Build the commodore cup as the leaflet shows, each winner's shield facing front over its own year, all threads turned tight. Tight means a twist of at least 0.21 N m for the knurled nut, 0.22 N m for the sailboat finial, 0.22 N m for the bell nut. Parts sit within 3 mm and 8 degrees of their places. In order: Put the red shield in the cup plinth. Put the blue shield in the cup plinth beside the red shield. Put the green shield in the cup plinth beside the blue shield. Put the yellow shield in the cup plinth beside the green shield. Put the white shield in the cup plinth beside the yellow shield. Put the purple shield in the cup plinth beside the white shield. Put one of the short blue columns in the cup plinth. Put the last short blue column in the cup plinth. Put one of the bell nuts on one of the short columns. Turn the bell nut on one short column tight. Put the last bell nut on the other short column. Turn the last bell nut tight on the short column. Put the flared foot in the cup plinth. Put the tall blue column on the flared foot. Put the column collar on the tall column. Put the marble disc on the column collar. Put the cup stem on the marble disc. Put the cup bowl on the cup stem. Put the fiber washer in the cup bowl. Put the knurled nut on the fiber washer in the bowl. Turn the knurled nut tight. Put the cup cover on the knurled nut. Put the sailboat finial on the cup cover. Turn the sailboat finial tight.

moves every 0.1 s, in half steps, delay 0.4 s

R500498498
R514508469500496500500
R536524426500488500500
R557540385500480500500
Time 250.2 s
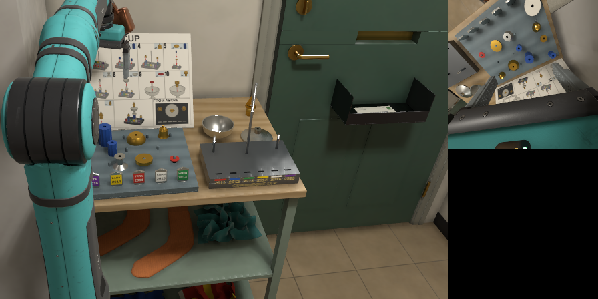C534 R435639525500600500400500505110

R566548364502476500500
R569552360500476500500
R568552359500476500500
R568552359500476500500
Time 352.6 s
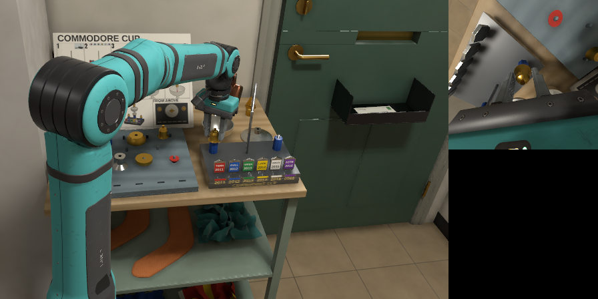C534 R511682526500600500403500523034

R498498499500358500500
R500498497500360500500
R499498498500366500500
R499496498500404500500
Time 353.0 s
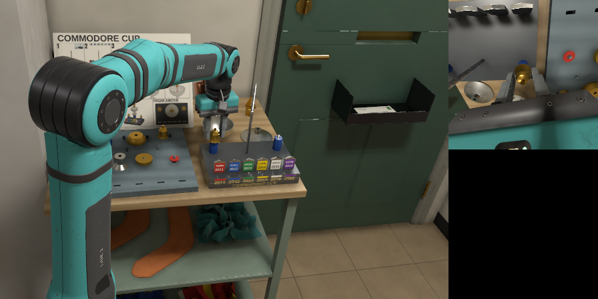C534 R511682526501600500417500444034

R498496499500454500493
R500496498500526502500
R498498498500586502493
R500498498500624500493
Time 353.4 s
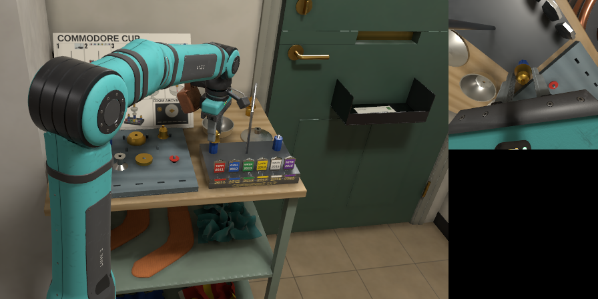C534 R511682526500600500481501402034

R500498498500638500500
R499498498500642500500
R499498498500642500493
R499498499500642500504
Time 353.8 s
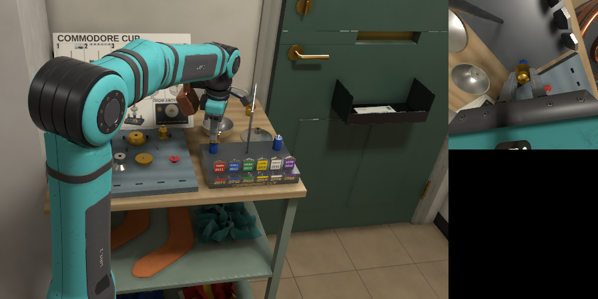C534 R511682526500600501467500406025

R498498499500642500500
R499498497500642500500
R498498498500642500500
R498498498500642500500
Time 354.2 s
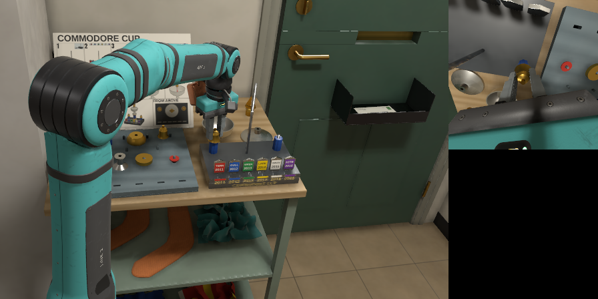C534 R511682527500600500409500459025

R498498499500634500500
R496498497500596500500
R496498498500546500510
R496498499500474500509
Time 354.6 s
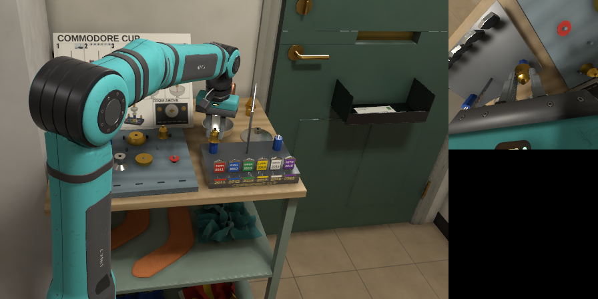C534 R511682527500600500408500538025

R497498497500416500500
R498498499500376500500
R500498497500362500500
R499498498500358500500
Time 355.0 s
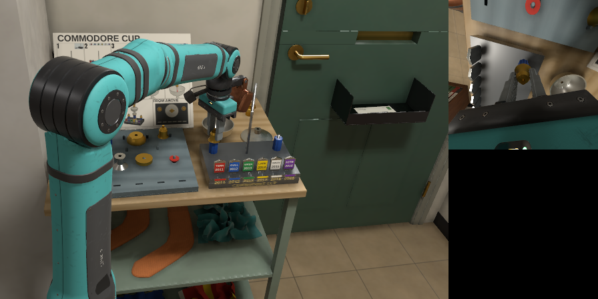C534 R511682526500600500437500578035

R499498498500358500500
R498498498500358500500
R498496498500358500500
R499496498500358500500
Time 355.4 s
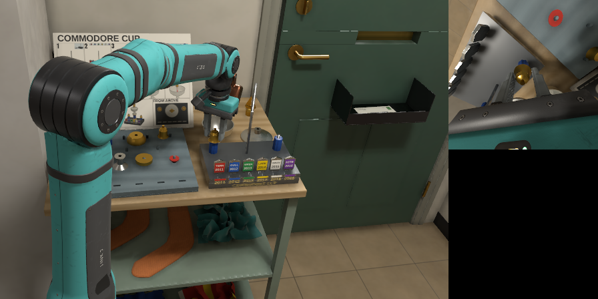C534 R511682526500600500403500523034

R498496499500358500500
R498498499500358500500
R499498498500366500500
R499498498500404500500
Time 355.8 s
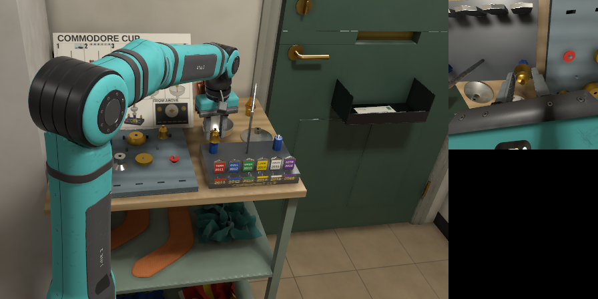C534 R511682526500600500417501445034

R499498498500456500493
R500498500500528500500
R500498500500586500493
R498498498500622500500
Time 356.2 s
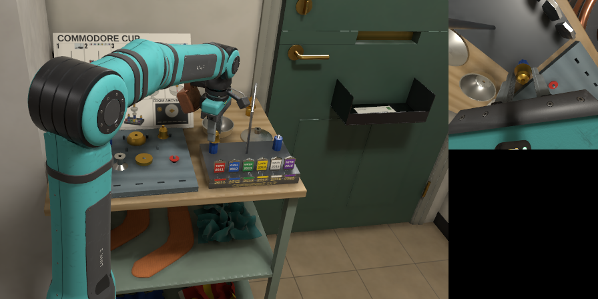C534 R511682526500600501481501402034

R498498499500638500500
R497498499501642502500
R499498498501642502493
R499498499500642500504
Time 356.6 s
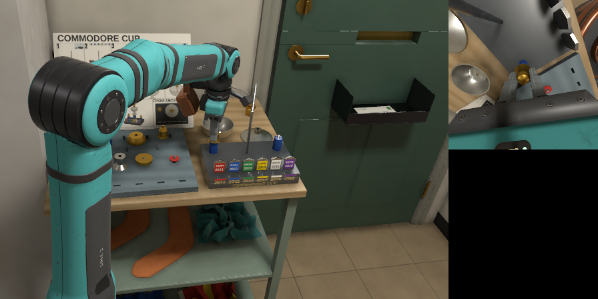C534 R511682526500600500467500406025

R498498499500642500500
R498498499500642500500
R498498498500642502500
R498498498500642502500
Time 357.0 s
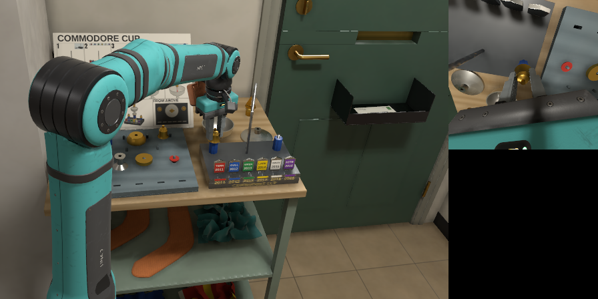C534 R511682526500600500409500459025

R498498499501634502500
R497498499500596500500
R497498500500552500500
hold
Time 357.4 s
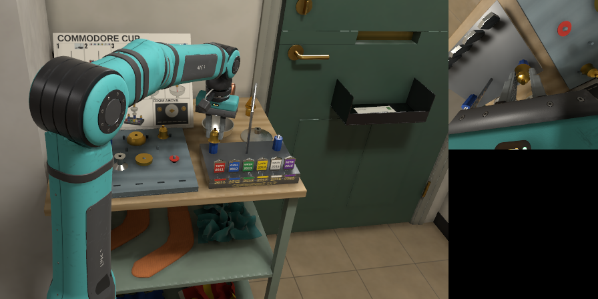C534 R511682526500600500408500538025

hold
hold
hold
R497498498500454500510
